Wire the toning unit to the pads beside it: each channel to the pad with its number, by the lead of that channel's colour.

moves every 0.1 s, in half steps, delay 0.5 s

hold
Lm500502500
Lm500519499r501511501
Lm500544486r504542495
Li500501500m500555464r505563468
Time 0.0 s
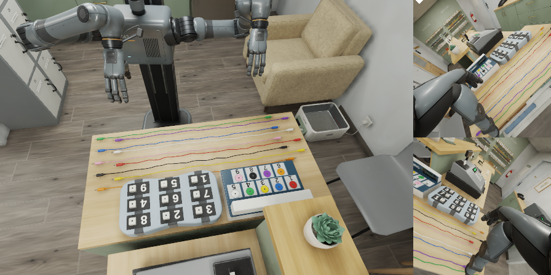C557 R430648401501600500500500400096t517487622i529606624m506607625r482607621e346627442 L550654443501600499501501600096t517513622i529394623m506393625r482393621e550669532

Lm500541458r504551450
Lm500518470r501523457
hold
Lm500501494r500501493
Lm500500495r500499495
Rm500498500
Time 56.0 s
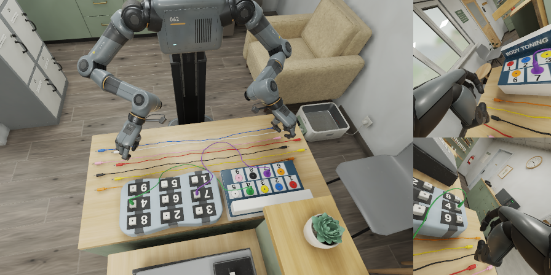C557 R425698360476596482459474413010t517528607i526565609m506544575r487540567e380667448 L589700386520597489427522564009t517472607i526435609m506456575r487460566e596672489

R419544541509486532500e479442523 L513540561522520464500
R424548537508486531500 L513544556521518467500
R433548532506486527500 L513544549519516471500
R449538524504490521500 L508534535513512480500
R469524515503496512500 L504522521508508487500
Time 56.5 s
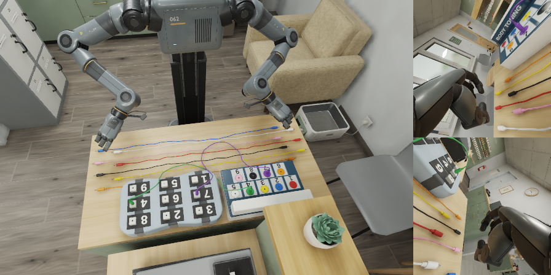C557 R397705373444581483487471405010t517528607i526565609m506544575r487540567e364648463 L594705404554584502452529583009t517472607i526435609m506456575r487460566e603663499

R484512508503498508500 L502514511505504492500
R492506503 L503508505
L502504503502500499500
R498500501500500500500
R500500500
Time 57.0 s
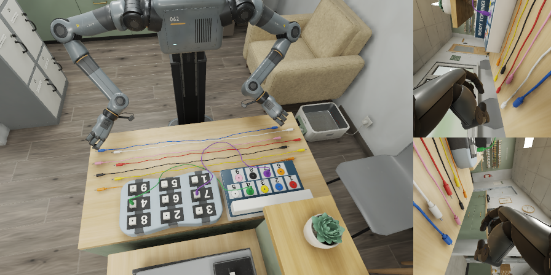C557 R379716382428566480505476403010t517528607i526565609m506544575r487540567e360638468 L598715417574567505472524593009t517472607i526435609m506456575r487460566e605658505

hold
hold
hold
hold
R501520502500502500500 L498522501e498506494
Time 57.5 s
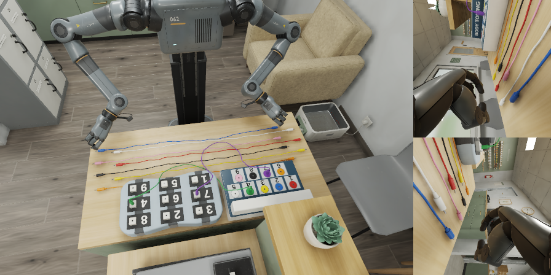C557 R377717382426564480506477403010t517528607i526565609m506544575r487540567e360638469 L598716418576564505474523594009t517472607i526435609m506456575r487460566e605658506

R503540501 L498546501
R503550498500504500500 L500554500
R503550498500504500500 L501554502
R503544501 L499546503
R501538502500502500500 L499534503
R500530500 L499526503
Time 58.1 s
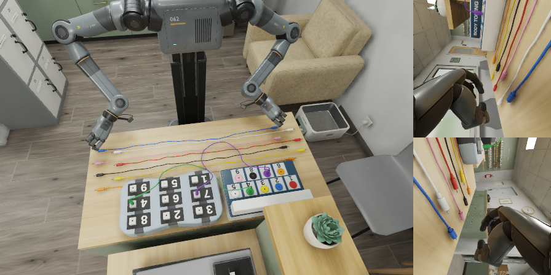C557 R377720383426564481505477403010t517528607i526565609m506544575r487540567e360640469 L598720418576564505474523594009t517472607i526435609m506456575r487460566e605658505

R500524500 L499522503
R500520500e506510494 L499518503
R500518500 L499514503
R500510500 L499508503
Rt501500501 Lt501500501
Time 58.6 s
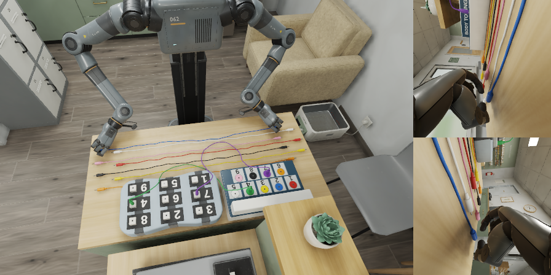C557 R378732382425564483502477403010t517528607i526565609m506544575r487540567e364652469 L598732419576564506474523594009t517472607i526435609m506456575r487460566e601665504

L500504500
Ri500499499 Lt502501501
Rt502502500i500496499 Lt502499501i500503500
Rt501504501i499495500 L502502496t501497500i499505500
R497502499 L505502492
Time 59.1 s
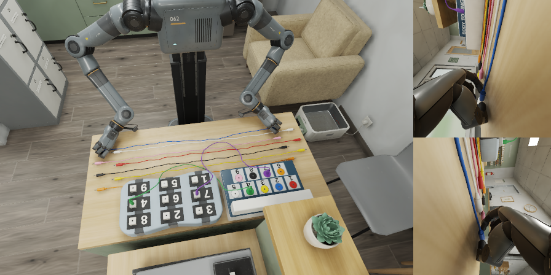C557 R378736382425564482503476403010t516528607i526565609m506544575r487540567e366655468 L598735419576564505474523594009t516471607i526435609m506456575r487460566e600666504

Rt501503500i499495500 Lt501497500i500505500
R498502501t501502500i500495500 Li500504501
Rt501502500i500495500 Lt501498501i500504501
Rt500503500i499495500 Lt500502500i500500501
Rt500500499i500498499 Lt501498499i500503499m500501499
Rt501503497i500497497m500500497r500500497 Lt501495498i500505498m500500497r500500497
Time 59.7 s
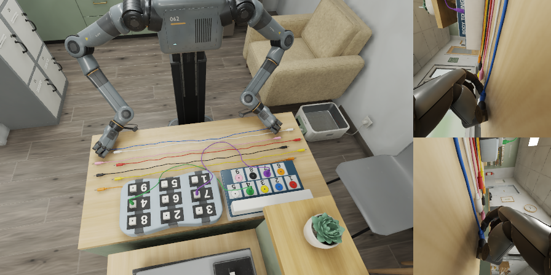C557 R378736382425564482503476403004t516532608i525561609m506544575r487540567e366655468 L598735418576564505474523594004t517468607i525440608m506456575r487460566e600667504

Ri500496497
Rt501505498i500495498m500500497r500500497 Lm500500497r500500497
Rm500500497r500500497 Lt501496498i500505498m500500497r500500497
R501494502t501509497i499490496m500500497r500500497 L501496502t501490496i499510495m500500497r500500497
R501482502t503515493i499485491m500500497r500500497 L501486502t503484493i499515491m500500497r500500497
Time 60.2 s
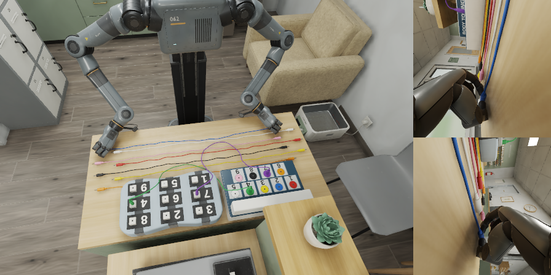C557 R378736382425564482503476403002t517533608i525558609m506544574r487540566e366655468 L598735418576564505474524594002t517468607i525442609m506456575r487460566e600667504

R504462495499502498500t503514493i499486491m500500497r500500497 L501470497498498501500t503485493m500500497r500500497e513482498
R511448488497504492500t502510496i499490494m500500497 L500456493496498505500t502490496i499510494m500500497e514478500
R525430476495508482500t502507497i499492495m500500497r500501497 L500438478492494513500t502493497i499508495m500500497r500499498e514476500
R540414462493512471500m500500497 L498420463486488523500m500500497
R549406454492514465500m500501498 L497412452481484529500m500500497r500499499
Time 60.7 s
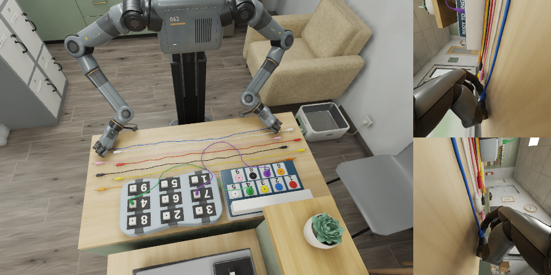C557 R378735382426564483503477403000t517534607i525557609m506544569r487540561e365655468 L598734418576564505474523594000t516466607i525443609m506456570r487460561e600666504

R553406449490514463500r500501499e497482478 L496408446479482533500m500499498r500499499
R560414442491516461500e505500468 L495412437476480537500
R567424435489518457500 L493424426473480539500
R575440428487518454500 L490442418471478540500e487526458
R580458424488518453500t502509496i499491494r500501500 L490460416470478541500t502491496i499509494r500499500e481532453
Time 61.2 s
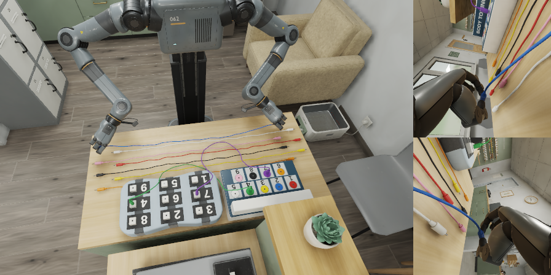C557 R385717376436576484491473404000t516533607i525556609m506544564r487541557e363647467 L598718412567574504464527589000t516466607i525443609m506456565r487459558e603661504

R584474419487520451500t502511495i499489493 L491472413471478543500t503489495i499511493
R587488417486520449500t503513494i499488492 L490484416471480543500t503488494i499513492
R590498418486518449500t504514494i499486491e568554439 L489492414470480541500t504486493i499514491
R588502419484518450500t504516492i499485489e568544444 L489498414470478541500t504484491i499516489
R588502419484520450500t504517491i499484488e575540446 L489500414471478543500t504483491i499517489
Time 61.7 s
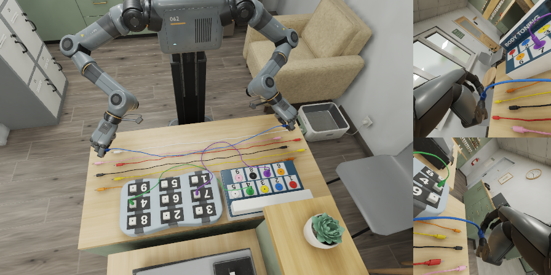C557 R404697358469594483464472411001t516534607i525556609m506545564r486542556e366651458 L594699392535593493438529572000t516466607i525443609m506455563r487458557e603663497

R588502419486520449500e580536450 L489504414471478543500i499517488
R589504416486520449500e582528454 L487506411470478541500
R587506417484520450500e583520458 L486510409470478541500
R579516427485516459500e577514464 L484520417474482536500
R568532436489512469500e571510470 L482534428480486528500
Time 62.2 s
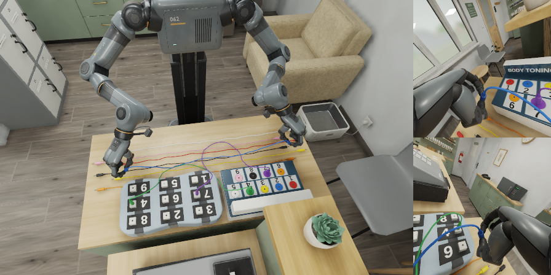C557 R430695335512596474438486423000t516534607i525557609m506545564r486543556e384667441 L591696368499595470415515550000t516466607i525443609m506455563r486457557e593673482

R554546451493508478500e560506478 L483544444487490516500
R539552465495506489500t505518491i499482488e546504487 L485548459493494507500
R525550479e533502493 L488544474497498502500
R514540489497500499500 L490534485
R506524494m500500499 L494522494t505486493i499515490r500500499
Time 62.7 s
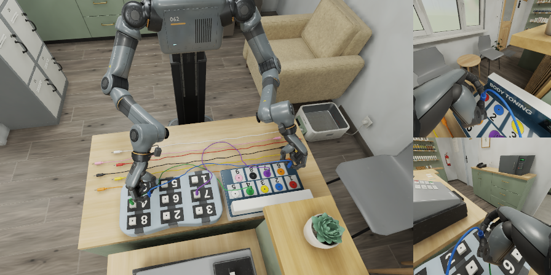C557 R456697313545579459425509435000t515534607i525557609m506545564r486543556e406674428 L586699343473579444406491532000t515466607i525443609m506455563r486457557e581679467

R502514499t505514494i499486491 L496512498t504490495i499511493m500500499
R500506500t504509496i499490494r500500499 L499504498t504493497i499508495
R500504500 L500502500
hold
Rt503509496 Lm500500501
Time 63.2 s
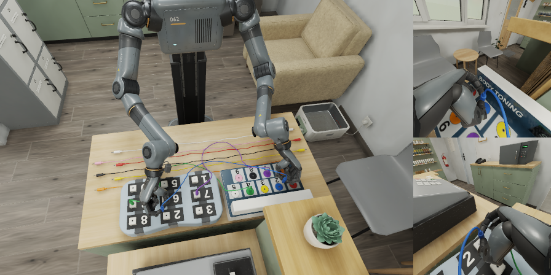C557 R465708305550574456424513437000t515534607i525556610m506545564r486543556e419674423 L583710334470574440405486529000t515466607i525443610m506455563r486457557e574680460

hold
hold
R506506494 L497508495
R511512488501502497500 L493514490
R511510488 L493514490
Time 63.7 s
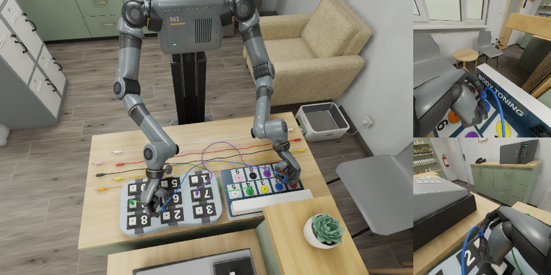C557 R465710305550574455424513437000t515534607i525557610m506545563r486543555e420674423 L582711333471574440405487529000t516466607i525443609m506455563r486457556e573680460

R507508493500500500500 L497510495
R502508499 L499506498
R499506503 L500506500
R499508503 L501508502
R500508500 L500508500
R500508500 L500506500
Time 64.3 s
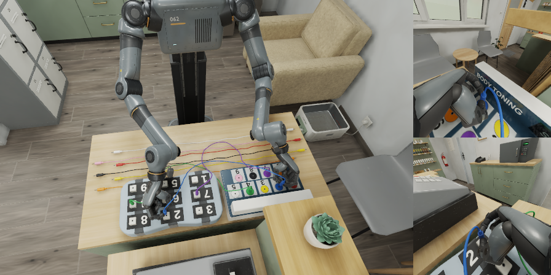C557 R467712303550574455423514437000t515534607i525557610m506545563r486543555e422674422 L581713332471574440405487529000t516466607i525443609m506455563r486457556e572680458

L500506500
R500504500
hold
hold
R500506500t504512495i499487492r500500501 L500506500507500496500
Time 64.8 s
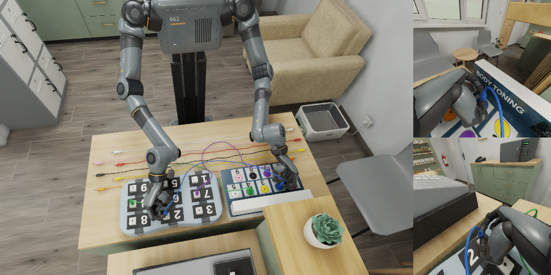C557 R467714303550574455423514437000t515534607i525557610m506545563r486543555e423674422 L581715331471574440405487529001t517466607i525443609m506455563r486457556e571680458

R498510501t504514493i499485490 L500508500512500492500t502490495i499511493
R498512501501500502500t505516492i499483489 L500510500516500492500t502488494i499512492
R500514500505500504500t505518491i499482488 L500510500518500491500t503485493i499514491
R500512500508500509500t505520489i498480486 L502508499512500492500t503486494i499513492
R500508500511500514500 L502508499508500495500t503486493i499514491
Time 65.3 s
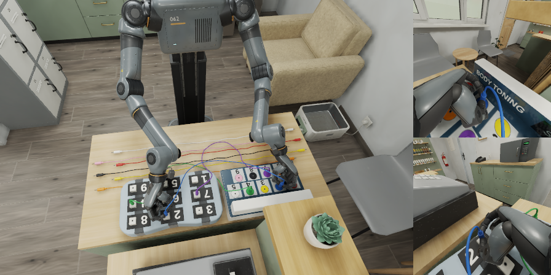C557 R467714303550574455423514437000t515534607i525557610m506545563r486543555e423674422 L581716332471574440405487529001t517466607i525443609m506455563r486457556e571680458

R500506500513502516500 L502506499515500493500t504484492i499515490
R500506500513502516500 L502506499521500489500t504482490i499517488
L503504501515500490500t504481490i499518488
hold
R497506502501500502500
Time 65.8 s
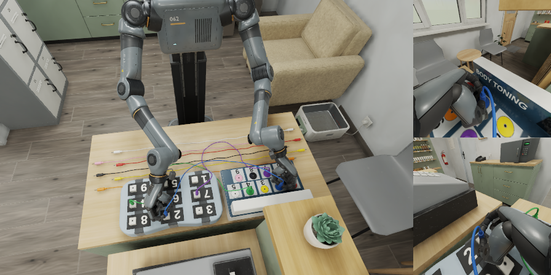C557 R467716303548577457423513437000t515534607i525556610m506545563r486543556e425673421 L581717332476583449405490528001t517466607i525444609m506455563r486457556e570678454

hold
R497508502t506522488i498478484 L504506502t504479488i499519486
R497512502499500498500t506524486i498477482 L503512501497500502500t504477486i498520484
R498518501498500497500t507524486 L501518502493500504500
R498524501 L504522502496498505500e507504510
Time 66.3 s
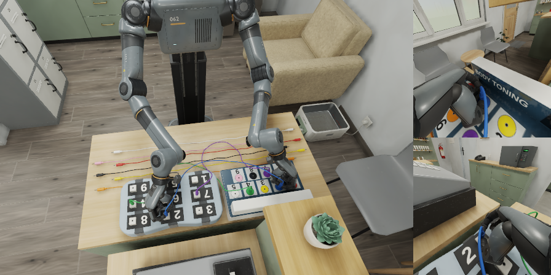C557 R467716303540584463422510438000t514534607i525556610m506545563r486543556e428670418 L581717332482589458404493527001t517466607i525444609m506455563r486457556e569675449

R497526499 L503526501i498521484
R497530499 L502524499t506477486
R498532501 L502524499i498520485
R498526501
hold
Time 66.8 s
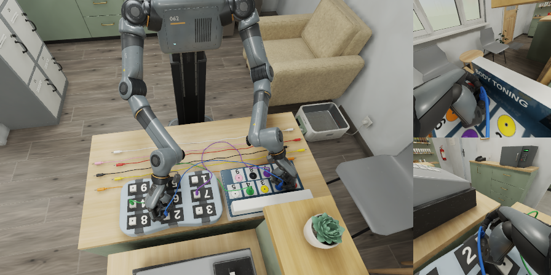C557 R467716303541582461422510438000t514535607i525557610m506545563r486543556e428671419 L581718332480587455404493528000t516466607i525444609m506455563r486457556e569676450

hold
R498516501t506523487i498477483 L501514497t506478487i499519486
R498508501 L502508496
R498502501t506521488i498478484 L502500496t506479488i499518488
R498496501 L502496499t506480488
L501496497
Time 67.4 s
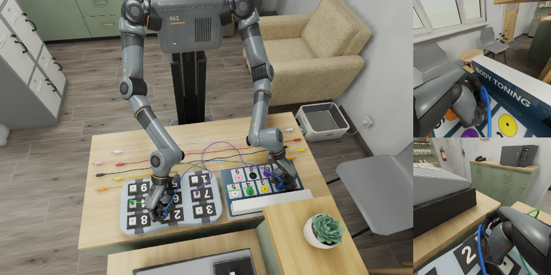C557 R467717303542582461422510438000t515535607i525557610m506545563r486543556e428671419 L581719332480587455404492527000t515466608i525444609m506455563r486457556e569676451

Rt506521488 Li499517488
hold
hold
R498502501t506519490i499481486m500500501r500499501 L499502498t503489495i499509495
R498506501t504509495i499491492m500499505r500498504 L500508500t500501500i500501500
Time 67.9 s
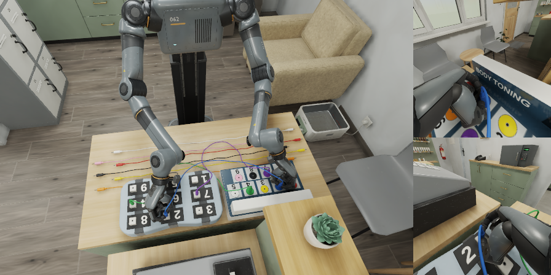C557 R467717303541583462422510438000t515535608i525556611m506545563r486543556e427671419 L581719332480587456404491527000t515466608i525444609m506455563r486457556e570676451

Rt503498499i500504497m500501508r500499505 Li500499500
Rt503493500i501508498m500499509r500498507 L500506500t500502500i500498500
R500500500t502493500i501509499m500500507r500499507 L500502500t500503500i500497500
R500492500t501494501i501506501 L501498502t499504501i500497500
R490482507t500498500i500502500m500500502 L505486508t501507501i501493500m500501504r500502504
R479470516i500499500e465504508 L512470518t501507501m500502507r500503506
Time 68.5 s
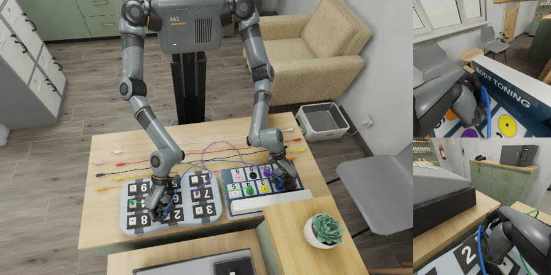C557 R467717303541583462422510438000t515535608i525557611m506544565r487542558e428671419 L582719332480587455404492527001t515467608i525444609m506455563r486457556e569676451

R472454523i500499500e453504512 L517456530t502502500m500502507r500502508
R467442526t500501500 L520448537t501499500m500500506
R460430533501498502500 L522436541501502497500m500499505r500500504
R453428542503496508500 L526430547504504495500
R441446560508490523500 L534442564511512483500t500499500r500500502e547490543
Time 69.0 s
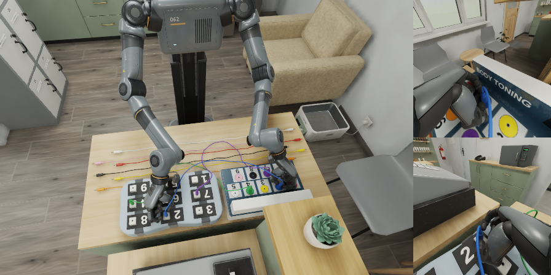C557 R466716304541583462422510438011t518527608i526566609m506544575r487540567e426672420 L582718333480587456404492527007t515471608i525439609m506455564r486458557e570677452

R430466576512484540500 L539460582519520471500e558486556
R427486586514478551500 L539482589525524462500e558484563
R426502591517476556500 L537498590529528457500
R425508590518476557500e424476540 L536506589531530456500
R426510588518476557500e425468539 L537510586529530457500
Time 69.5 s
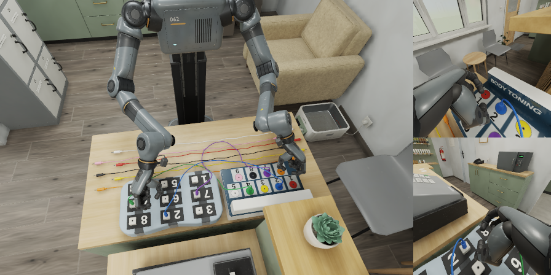C557 R455700312539584462423508437009t518528607i526565609m506544575r487540567e412673425 L588703343481588456404494528010t517473608i526435609m506456574r487460565e578678460

R428512587518476557500e430464543 L536512584528528455500
R429516589517476558500 L535514587528528455500
R430524586517476556500 L535518587529528457500
R430532586517478556500 L535526587529528457500
R435540580516480550500 L534534585529528457500
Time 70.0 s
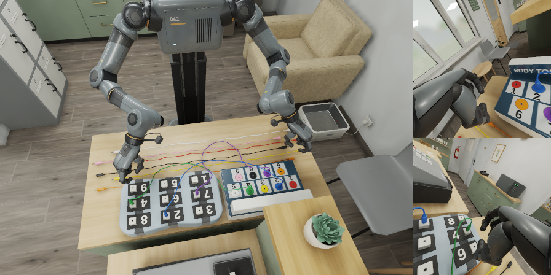C557 R434696336503598478438484423009t518528607i526565609m506544575r487540567e391670435 L599698368508598480416517551010t517472608i526435609m506456575r487460567e593673478

R441550574515480545500e461460540 L534542585528528458500e524442559
R445556567513482542500e472466530 L532548579524526460500e519446547
R451556560511484538500 L528552572523522466500
R465544545509490528500 L519542552517516475500
R475532528506494517500 L514530532511510483500
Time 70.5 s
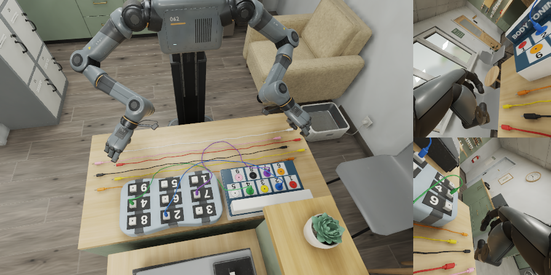C557 R413701360455588487470472409009t518528607i526565609m506544575r487540567e374660449 L610702392546589498444530578010t517472608i526435609m506456575r487460567e604661498

R487518513504496509500 L508518516506504491500
R494510506 L503510508502502496500
R497504502501500502500 L502506503502502499500
R498502501
hold
